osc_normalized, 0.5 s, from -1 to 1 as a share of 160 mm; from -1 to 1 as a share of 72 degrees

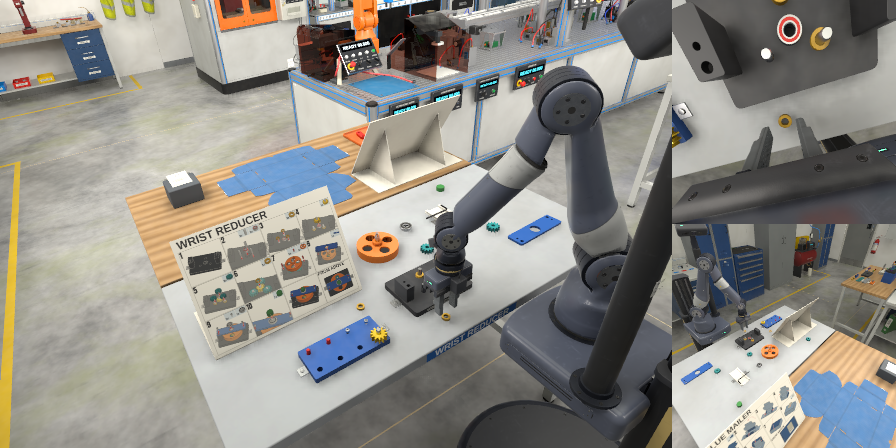R 277 228 43, 0 -1 -100, 1 -100 1, 36. Base. Camera -291 805 834, 74 -38 -56, -51 -86 -8

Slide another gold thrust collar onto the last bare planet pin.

[-0.009, -0.002, -0.080, 0.000, 0.000, 0.000, 0.35, 0.000, 0.000, 0.000]
